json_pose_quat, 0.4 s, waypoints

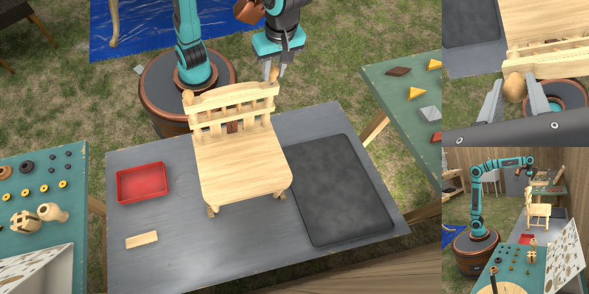R 476 -501 451, 0 0 -100, -89 -45 0, 30. Base. Camera 460 -1000 970, -13 45 -88, 98 18 -6
{"arm": {"position": [0.476, -0.501, 0.451], "rotation": [0.001, -0.852, 0.523, -0.001], "gripper": 0.030}, "base": [0.000, 0.000, 0.000]}

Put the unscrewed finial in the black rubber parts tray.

{"arm": {"position": [0.510, -0.499, 0.466], "rotation": [0.000, -0.789, 0.614, 0.000], "gripper": 0.026}}
